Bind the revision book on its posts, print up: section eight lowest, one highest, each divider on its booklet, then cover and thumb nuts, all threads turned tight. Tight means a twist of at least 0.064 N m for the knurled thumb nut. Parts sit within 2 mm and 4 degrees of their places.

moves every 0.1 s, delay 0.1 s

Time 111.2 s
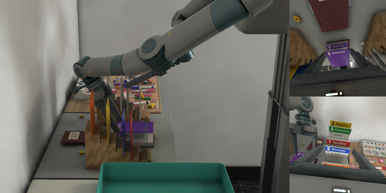C520 R482643689412547500500500600128e548593772 L476675641547588498503500600104e512589596

hold
hold
hold
L502504499
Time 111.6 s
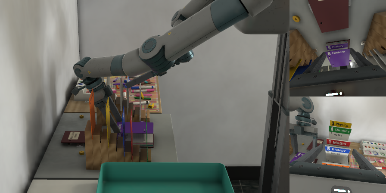C520 R482643690412547500500500600128e548593772 L476675641547588498503500600104e512589596

L502509499500500501500
L502516499500500502500
L501519499500500503500
L501517499
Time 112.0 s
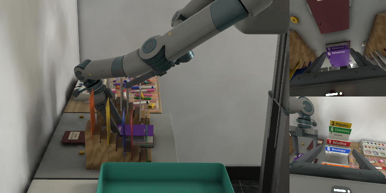C520 R482643690412547500500500600128e548593772 L476680641546589498503501600104e513590598

L501511499
hold
L502501499
hold
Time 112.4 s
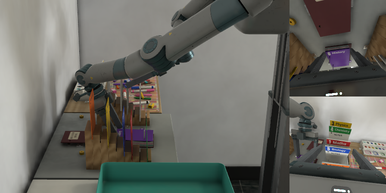C520 R482643690412547500500500600128e548593772 L476683641545590498503501600104e513590600

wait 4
L502498499
hold
hold
hold
R501499499501500500468 L502499499500500500524
hold
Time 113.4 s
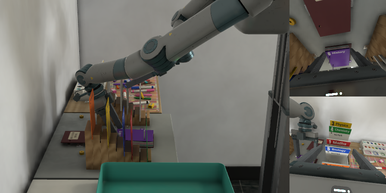C520 R482643690412547500500500600128e548593772 L476683641545590498503501600104e513590600

hold
R501499499500500500500
hold
L502498499
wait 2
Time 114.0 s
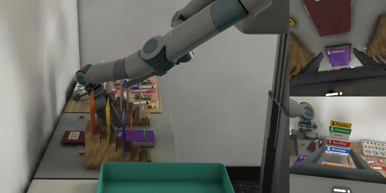C520 R482643689412547500500500600104e548593772 L476683641545590498503501600128e513590600

R501497499 L502497499
R502494499 L502495499
R501485499 L501485499500500501500e498498485
R501473499 L501470499500500503500e497499470
